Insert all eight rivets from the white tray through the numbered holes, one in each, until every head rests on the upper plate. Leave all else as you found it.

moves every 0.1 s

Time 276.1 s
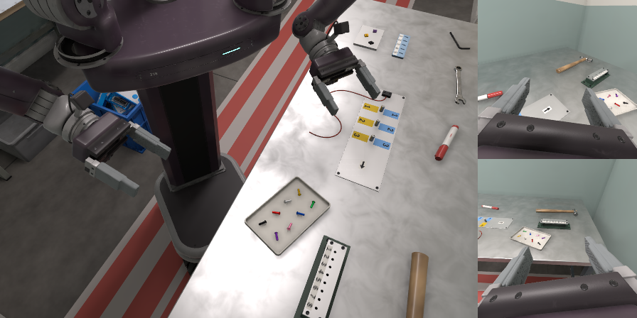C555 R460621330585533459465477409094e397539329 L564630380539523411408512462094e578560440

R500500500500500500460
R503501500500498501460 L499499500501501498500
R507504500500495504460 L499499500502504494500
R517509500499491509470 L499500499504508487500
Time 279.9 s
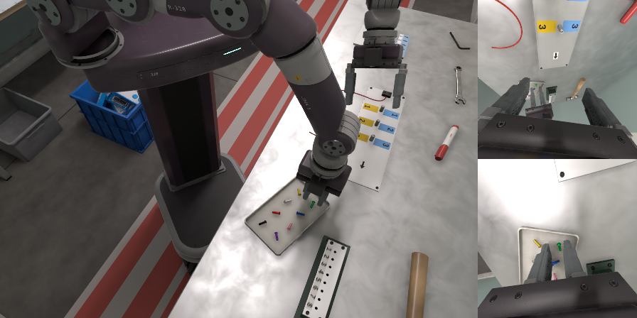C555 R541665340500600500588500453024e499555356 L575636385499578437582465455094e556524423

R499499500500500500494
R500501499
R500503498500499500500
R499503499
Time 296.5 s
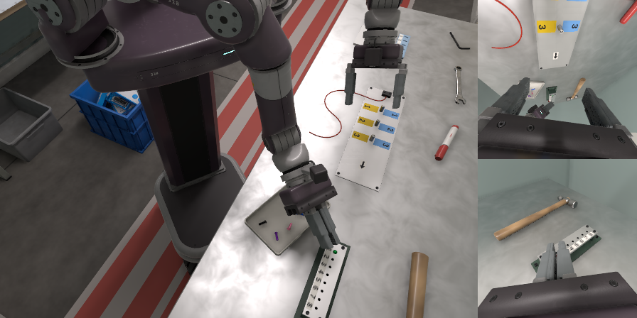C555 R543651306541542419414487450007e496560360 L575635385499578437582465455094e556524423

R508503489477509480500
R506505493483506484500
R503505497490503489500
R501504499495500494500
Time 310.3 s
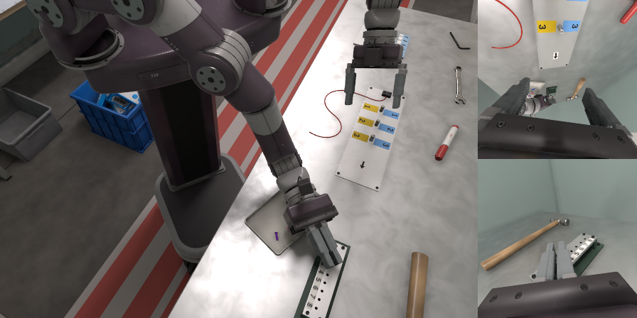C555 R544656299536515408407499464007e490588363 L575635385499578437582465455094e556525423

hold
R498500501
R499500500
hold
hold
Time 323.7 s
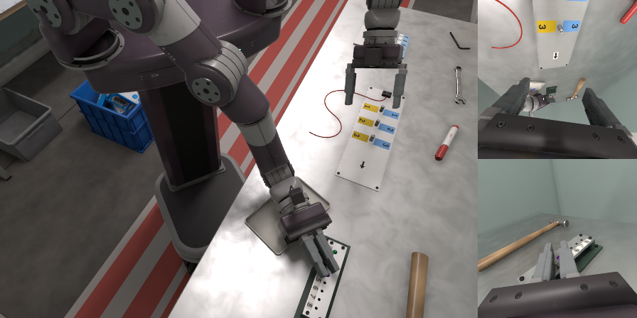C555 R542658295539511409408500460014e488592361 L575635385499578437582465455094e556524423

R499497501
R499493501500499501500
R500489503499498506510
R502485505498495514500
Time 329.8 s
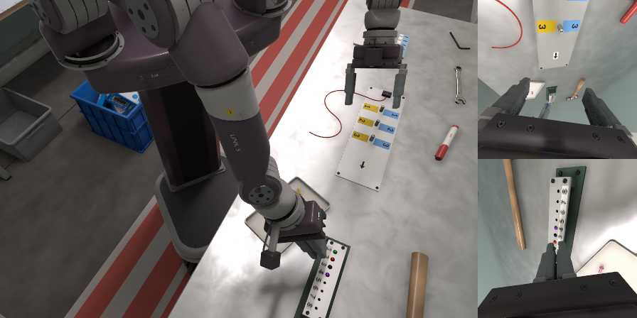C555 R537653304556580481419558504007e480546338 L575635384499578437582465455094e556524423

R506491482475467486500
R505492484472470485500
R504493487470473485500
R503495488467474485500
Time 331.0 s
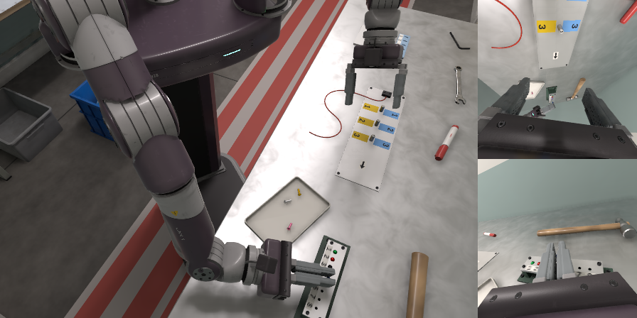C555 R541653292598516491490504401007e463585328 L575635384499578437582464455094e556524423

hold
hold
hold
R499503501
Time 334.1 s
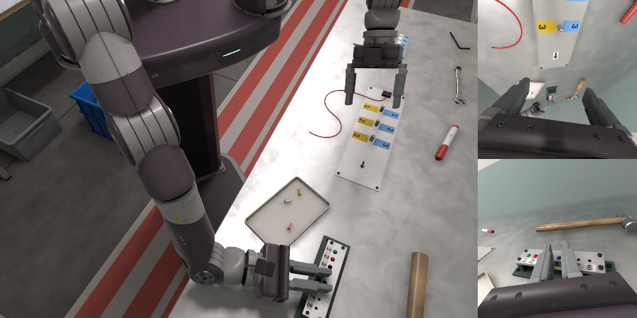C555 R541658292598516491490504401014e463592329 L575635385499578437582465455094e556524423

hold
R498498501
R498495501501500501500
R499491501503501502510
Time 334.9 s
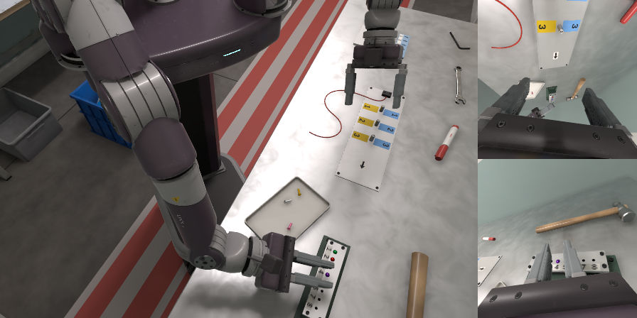C555 R540652294594532486478522405024e465574329 L575636384499578437582465455094e556525423

R493494512529520524500
R491498515529524525500
R489503517528528525500
R488508520525532526500
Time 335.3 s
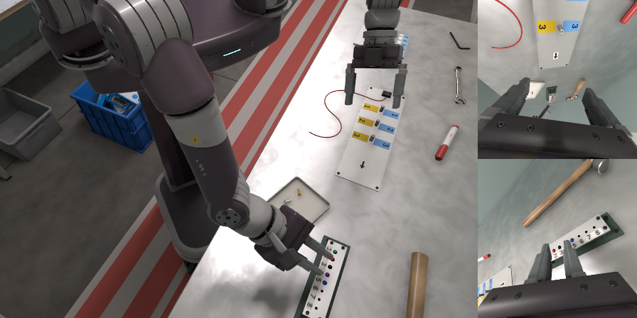C555 R537652300569569479437543435024e472552337 L575636385499578437582465455094e556524423

R486511522521535525500
R485511524517538524500
R484512526516540521500
R483512527516541518500
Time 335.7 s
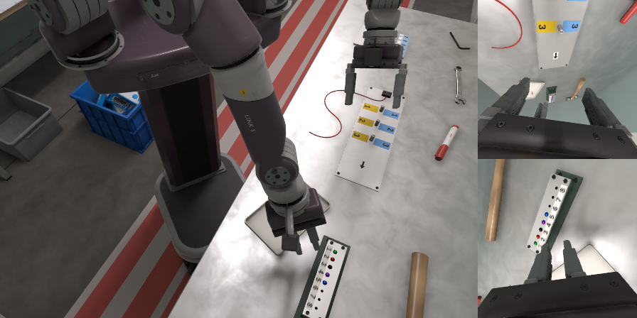C555 R531657310528593475404526492024e484545345 L575636385499578437582465455094e556524423

R484513526517537514500
R486513525517532510500
R490513520515525507500
R492511515513518505500
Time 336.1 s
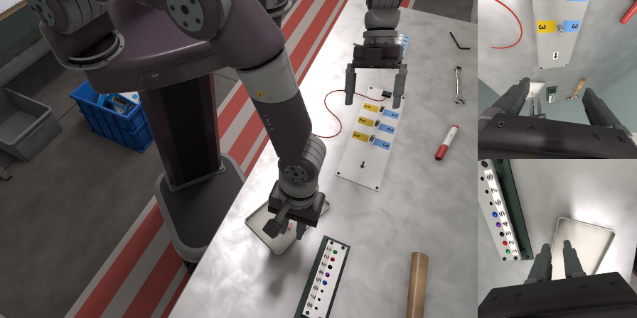C555 R525663319503600491410506542024e489549345 L575635384499578437582465455094e556524423

R495508509509511503500
R497505505505505501500
R498502502502502500500
hold
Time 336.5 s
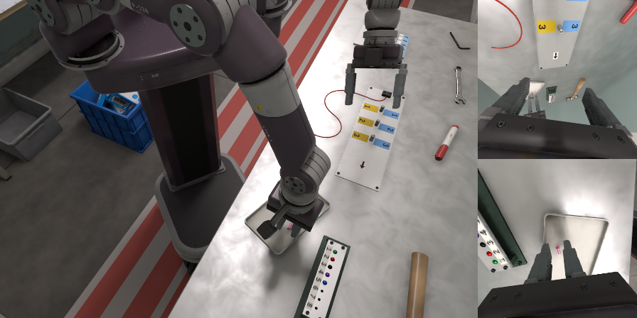C555 R524665322500600500414500552024e489552344 L575636384499578437582465455094e556524423

hold
R499499500500500500490
R499501500499500499500
R498503500
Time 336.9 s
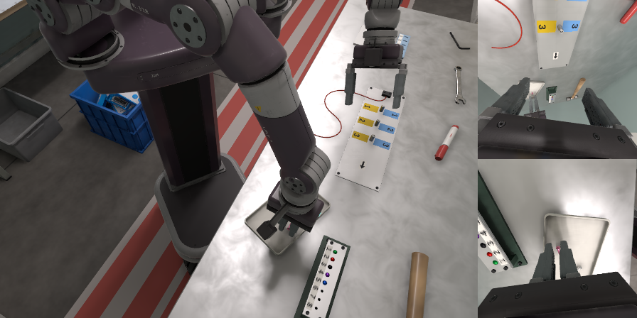C555 R524666322500600500415500552014e489553344 L575636384499578437582465455094e556524423

R498503500499500499500
R499503500499501499500
R499504501499501499500
R499504501499500499500
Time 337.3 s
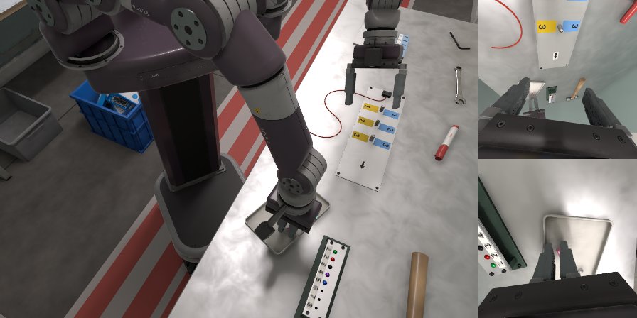C555 R524668322501600498415502553014e489554344 L575635384499578437582465455094e556524423

R499503500
R499503500
R499503500
R499503500
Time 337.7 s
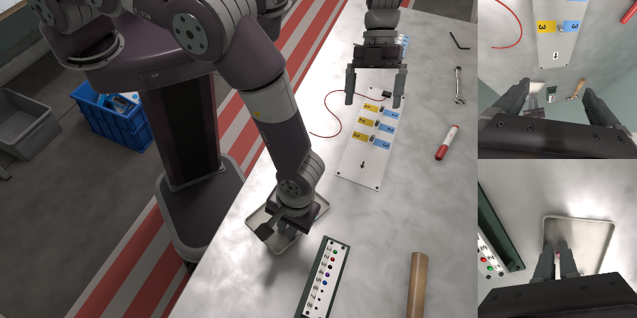C555 R524669322502600498415503552014e490555344 L575636384499578437582465455094e556524423

R498502500
hold
hold
R499499501500500500486
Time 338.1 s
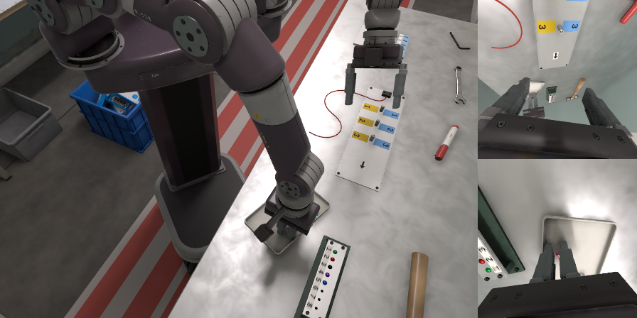C555 R524670322502600498415503552014e490556344 L575636385499578437582465455094e556524423

hold
hold
hold
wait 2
R499493500499499499500
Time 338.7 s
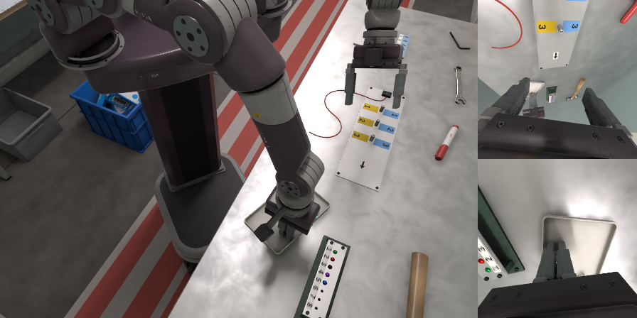C555 R524670322502600498415503552007e490556344 L575636385499578437582465455094e556524423

R500486498498498499500
R502480493495493498500
R504477488491486497500
R507480481486477495500
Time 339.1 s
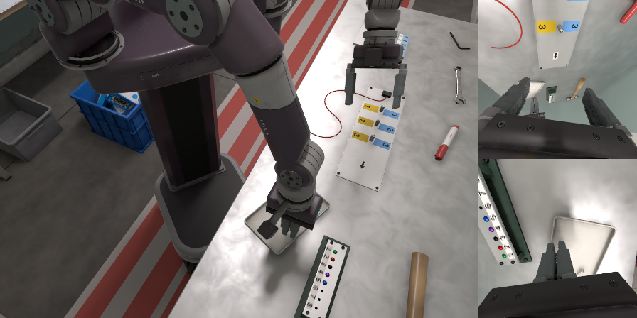C555 R525662319506599491409509541007e488549345 L575636385499578437582465455094e556524423

R510485475483470493500
R513486471482465488500
R514486470483461484500
R513486473484462481500
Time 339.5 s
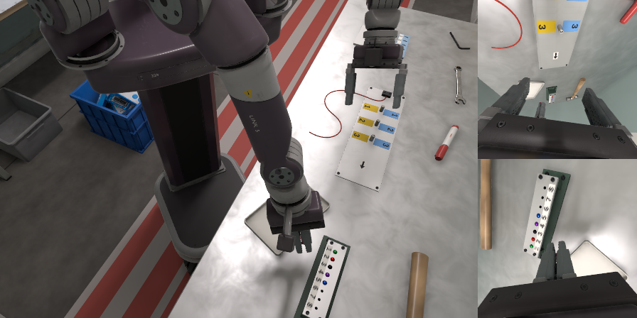C555 R531656307531592475405529488007e483545343 L575636385499578437582465455094e556524423

R512486473483463477500
R509487476480466475500
R508489479477469474500
R507492481473472473500
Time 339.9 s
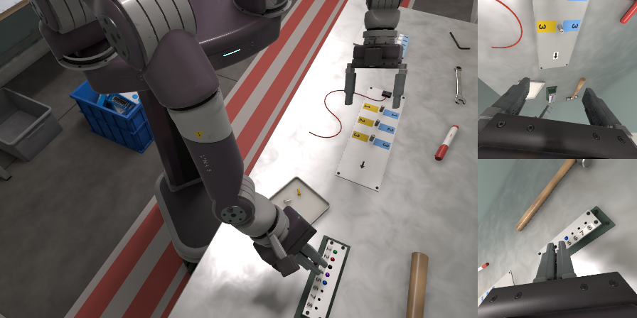C555 R536651297571567479439544434007e471553334 L575635385499578437582465455094e556524423

R505496482471476473500
R503501485471481475500
R501505489474485477500
R499507493478490482500
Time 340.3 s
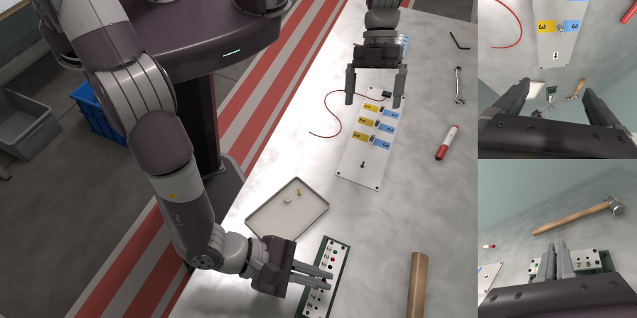C555 R539652290595529486478525406007e464576328 L575635384499578437582465455094e556524423

R498508496483493487500
R498507498489496491500
R498505499494499495500
hold
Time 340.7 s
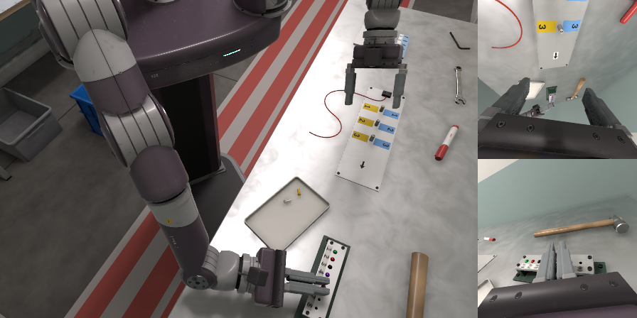C555 R539655289599513489487510401007e461590327 L575635384499578437582465455094e556524423

hold
hold
R499501500502500501500
R500503499504500503500
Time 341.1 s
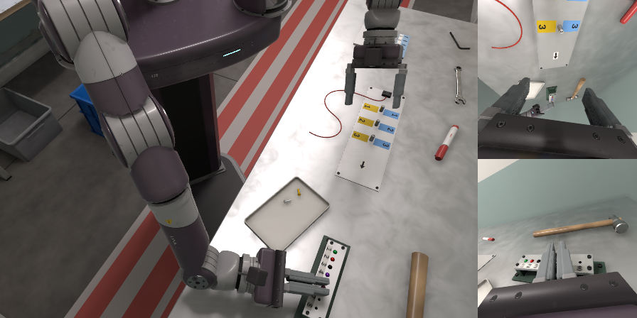C555 R539655289598513488487510401007e461591327 L575635385499578437582465455094e556524423

R500502500504500503500
R500501500503500501500
R500501500
R500501500
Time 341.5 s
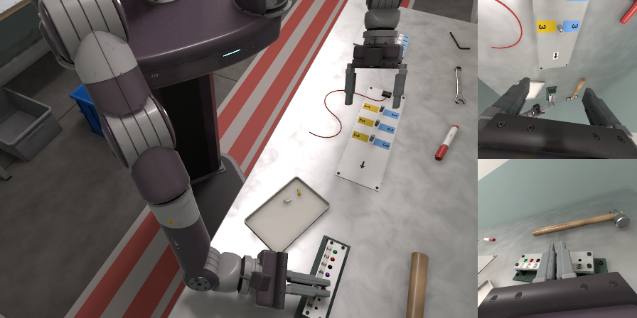C555 R539656288598516489487515402007e461590327 L575636385499578437582465455094e556524423

R499500501
R498500502
R498500501
R498500499
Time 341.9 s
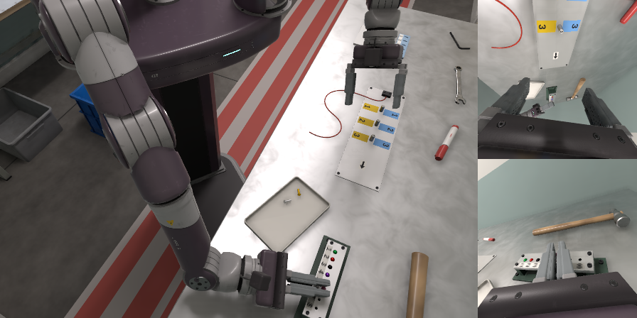C555 R539657289598516489487515402007e461591327 L575635384499578437582465455094e556524423

R499500500
R500500500
R499499501
hold
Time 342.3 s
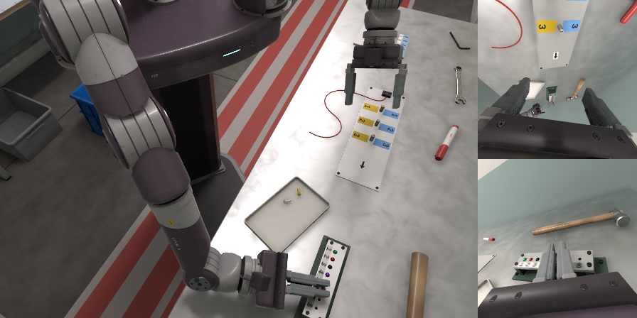C555 R539657289598516489487515402007e461591327 L575636384499578437582465455094e556524423

hold
R499500500500500500507
hold
R499500500
R499500500
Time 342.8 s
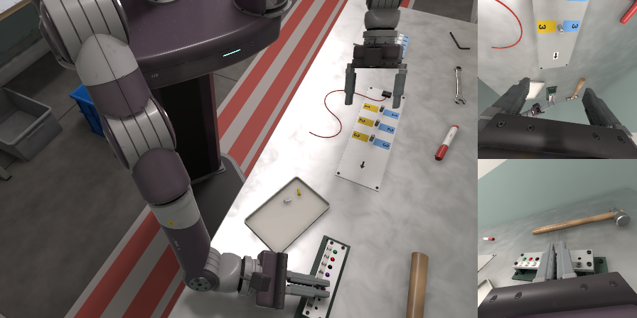C555 R539658289598516489487515402008e461591327 L575635385499578437582465455094e556524423

R499500500
hold
hold
R499499500500500500510
R499499500500500500506
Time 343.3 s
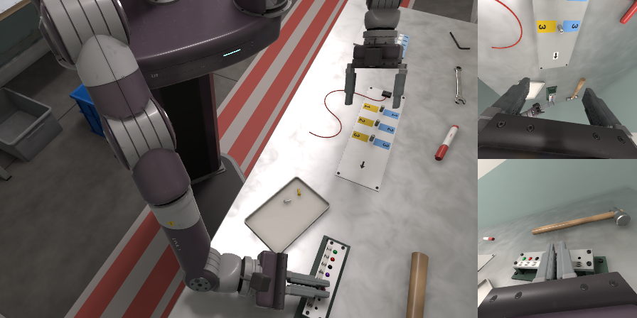C555 R539658289598517489487515402008e461592327 L575635385499578437582465455094e556524423

hold
hold
R499497501501500500500
R499493502
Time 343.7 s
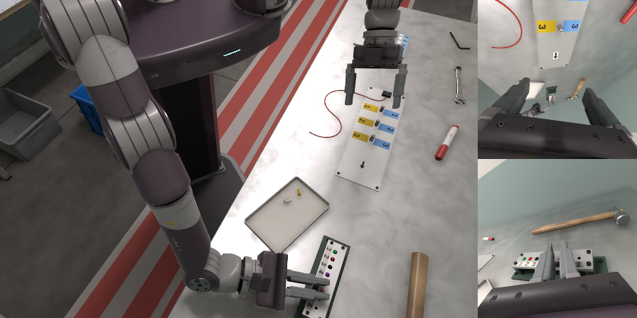C555 R539658288598517489487515402014e461591327 L575636384499578437582465455094e556524423

R499489503506502502510
R499486505513505506500
R498486508521508510500
R498488513529513515500
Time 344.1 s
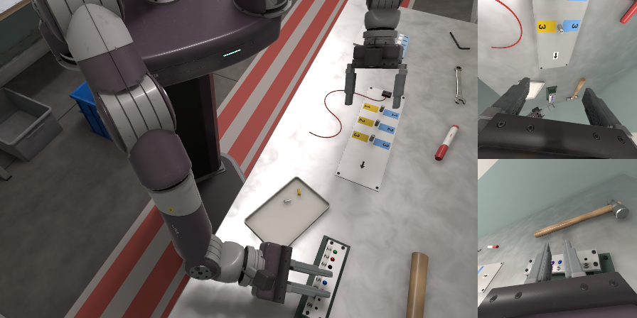C555 R539653290595527486478532408024e463578327 L575636384499578437582465455094e556524423

R497492517533517518500
R495496520535521520500
R493500522535524520500
R491503525533527520500
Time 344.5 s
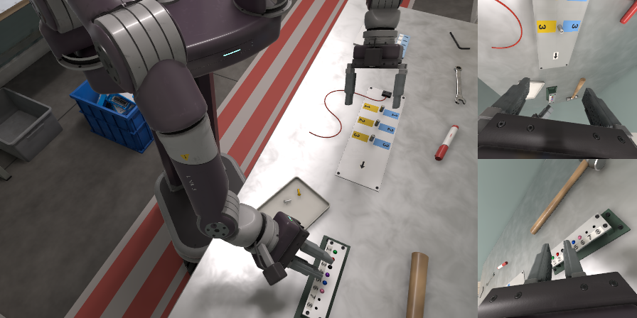C555 R537651299578560482441560445024e470556334 L575636385499578437582465455094e556524423

R489507527530530520500
R488509529526533521500
R486510532522536521500
R485510536518539520500
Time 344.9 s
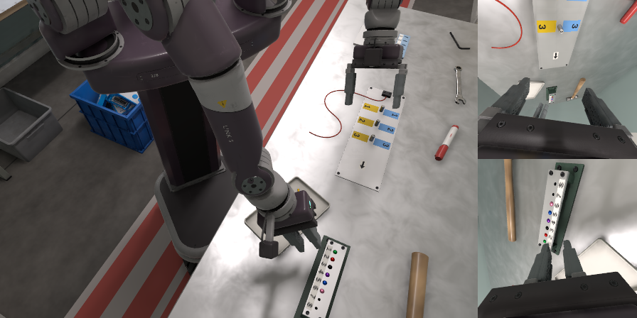C555 R532655311546587480412548506024e479545342 L575636384499578437582465455094e556524423

R484510539516542518500
R483510541515544515500
R484511541515543512500
R486512538515540509500
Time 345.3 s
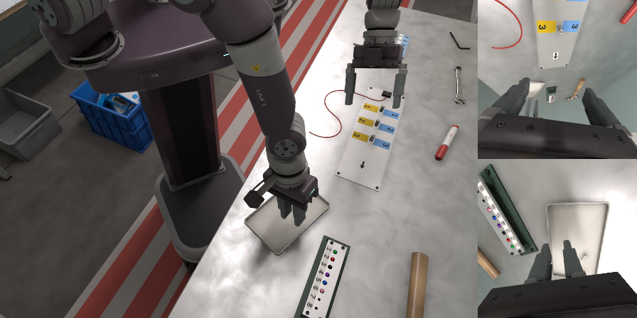C555 R526660327513598483429521567024e487544353 L575635385499578437582465455094e556524423

R489512531513533507500
R491511524511525505500
R494509518508517503500
R496506510505509502500
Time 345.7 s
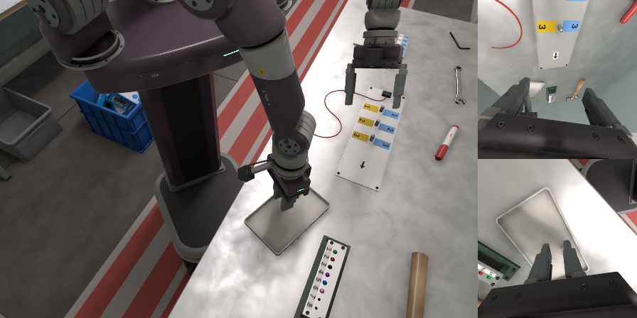C555 R522665338501600496460504591024e490547355 L575636384499578437582465455094e556524423

R498503504503504501500
hold
hold
R499499501
hold
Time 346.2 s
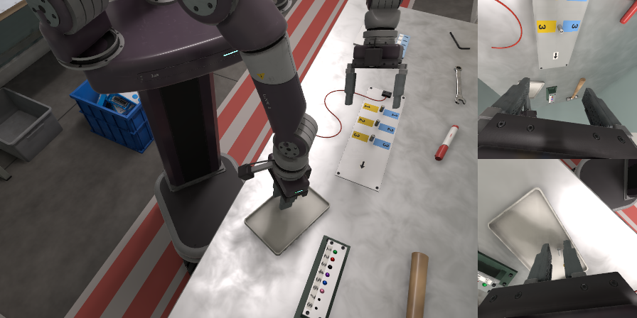C555 R522666339500600499463501593024e490548354 L575636384499578437582465455094e556524423

hold
R498502500500500499490
R497506500501500499500
R498507501
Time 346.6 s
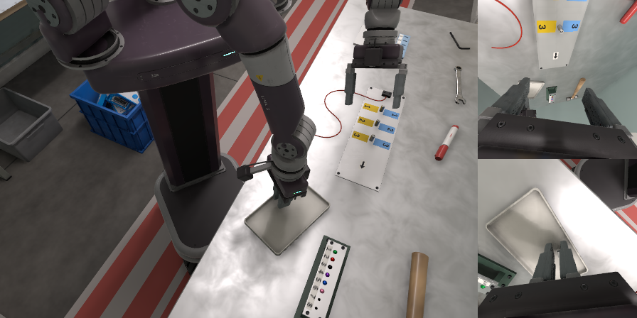C555 R522667339501600499463501593014e490549354 L575635385499578437582465455094e556524423

R499507501
R499505501
R498503500
R499501500
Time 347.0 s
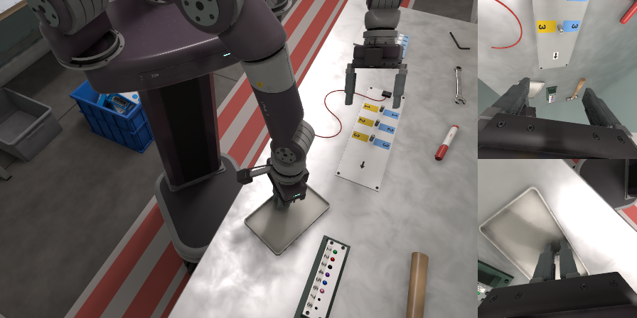C555 R522670339501600500463501593014e491552354 L575636385499578437582465455094e556524423

hold
hold
R498499501500501500486
hold
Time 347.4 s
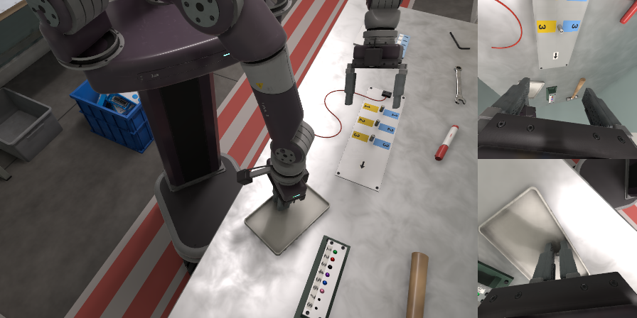C555 R522670339501600500463501593012e491552354 L575636384499578437582465455094e556524423

hold
hold
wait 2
R499492499500498499500
R500485496499496499500
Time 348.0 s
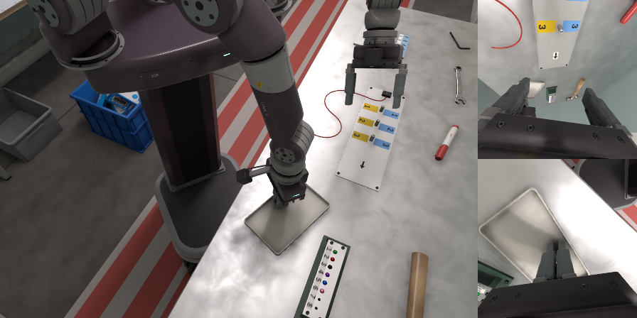C555 R522669339501600500463501593007e491551354 L575636384499578437582465455094e556524423

R502480489495488498500
R504479481492479497500
R507483471488469496500
R510488463484460495500
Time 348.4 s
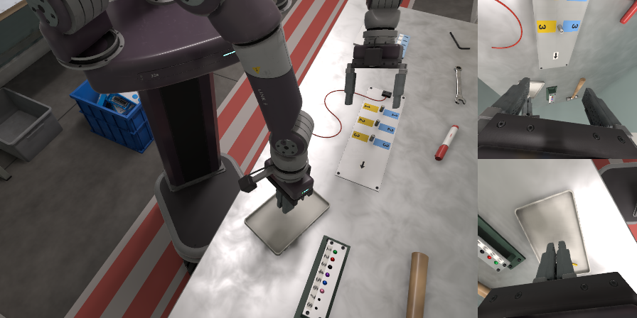C555 R524661331507599490436513576007e488544353 L575635385499578437582465455094e556524423

R511490459483455493500
R512490459483453490500
R513489460482454486500
R513489462482455483500
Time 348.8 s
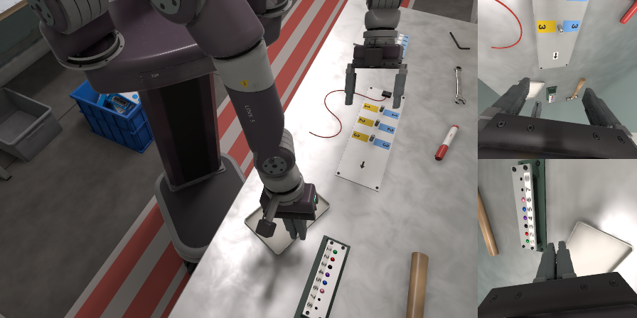C555 R530657313533592478408536512007e482544345 L575636384499578437582465455094e556524423

R511488465480457481500
R509489468477460480500e476519472
R508489471472463479500
R506491473469466478500
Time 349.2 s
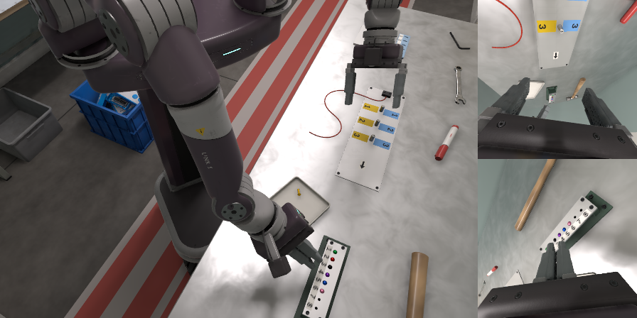C555 R534652300569570482434551445007e471552334 L575635384499578437582465455094e556524423

R505493475466469478500
R504495478464473478500
R502499481463477478500
R500503485465481480500
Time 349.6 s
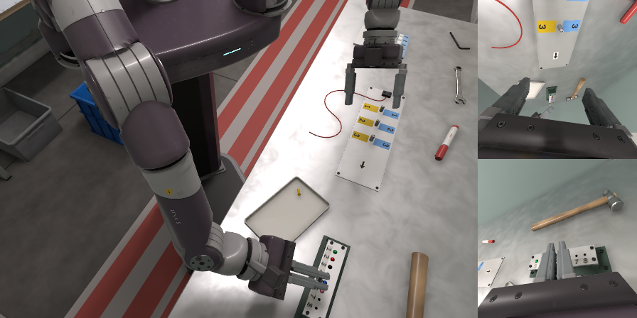C555 R537651289592537489479523405007e463572327 L575635385499578437582465455094e556524423

R499506489470485483500
R499507493477490488500
R498506496486495492500
R498504499493498496500
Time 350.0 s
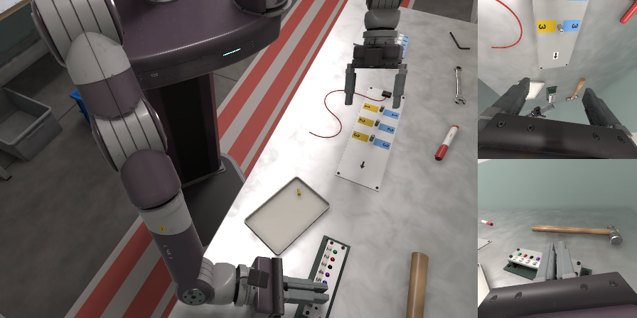C555 R537654286599516496497491400007e458591325 L575635384499578437582465455094e556524423

hold
R499500500
hold
hold
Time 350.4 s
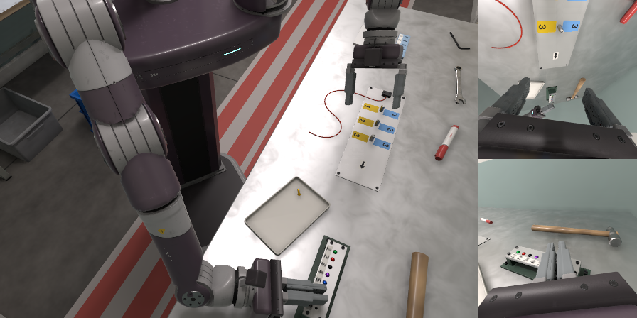C555 R537654285599515496497489401007e458592325 L575635384499578437582465455094e556524423

R499501500498500500500
R499503500497500500500
R499503501
R499502501
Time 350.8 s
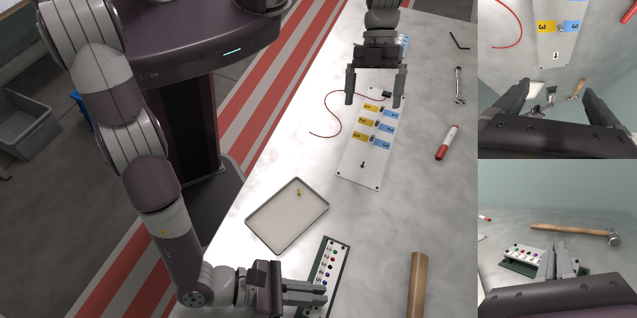C555 R537656285599515495498486401007e458594325 L575635384499578437582465455094e556524423

hold
R498500501
R497501501
R498501500
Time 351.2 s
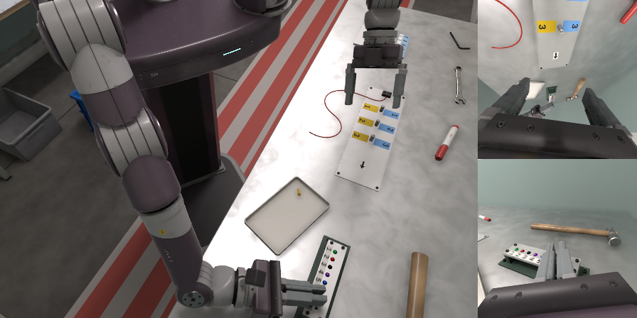C555 R537656285599515496498486401007e458594325 L575635385499578437582465455094e556524423

R499501500
R500500500
hold
R499499500
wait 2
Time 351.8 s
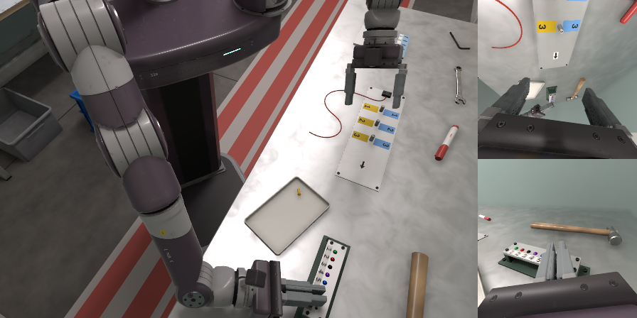C555 R537657285599515496498486401007e458595325 L575635384499578437582465455094e556524423

R499499501499500500507
R499500501499500499500
R499500501499500499500
R499501501
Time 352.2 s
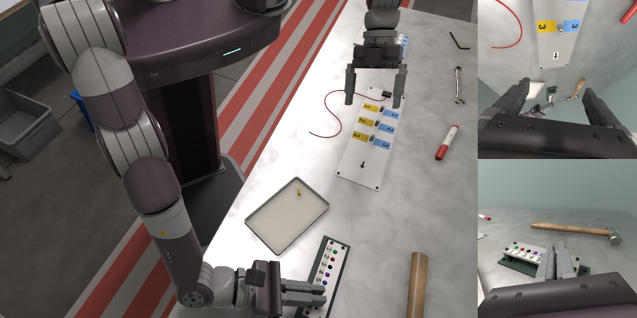C555 R537657285599514495498485401008e458595326 L575635384499578437582465455094e556524423

hold
hold
hold
R499499500500500500510
